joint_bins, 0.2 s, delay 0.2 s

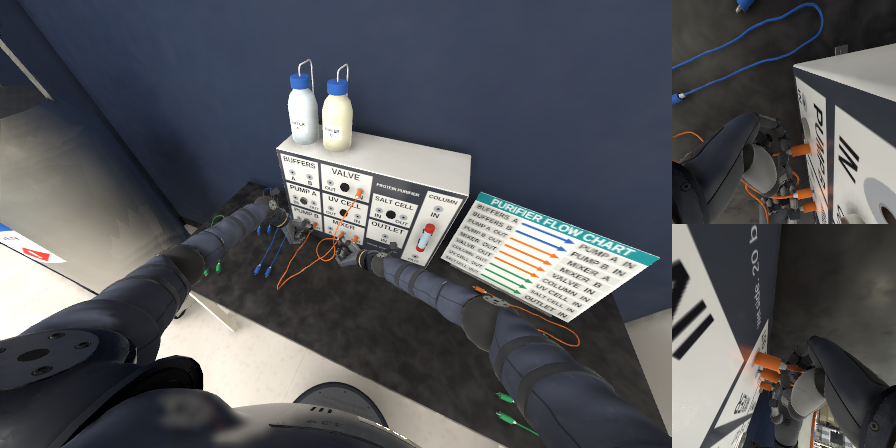R joints 49 3 -93 44 -20 11 -96, 617 137 96, 55 83 13, -3 18 -98, 0, tips 18 41 105, 19 51 108, 7 44 67, -10 42 59, -22 40 54. L joints 43 33 -50 50 85 -60 105, 634 236 92, 32 -87 -37, 9 -36 93, 0, tips 16 -39 106, 24 -52 110, 7 -45 63, -10 -43 56, -22 -42 51. Torso joints 878. Base. Head 14 49. Camera 123 20 767, 64 16 -75, 24 -97 0

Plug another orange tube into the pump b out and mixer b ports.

128 128 128 128 128 128 128 0 128 128 128 128 128 128 129 128 129 128 128 129 129 128 129 128 128 128 128 128 128 128 0 128 128 128 128 128 128 128 128 128 128 128 128 128 128 128 128 128 128 128 128 128
